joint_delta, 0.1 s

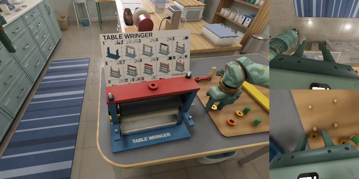R joints 97 43 -105 78 -115 87 -6, 573 -303 21, -1 -1 -100, 27 -96 0, 50. L joints 140 64 -117 83 -120 127 -116, 496 463 287, 0 1 -100, 100 5 0, 54. Torso joints 263. Base. Head 7 45. Camera 178 10 500, 70 8 -71, 12 -99 0

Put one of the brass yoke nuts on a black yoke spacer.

R499499500498500500499460 B500500500 E500500
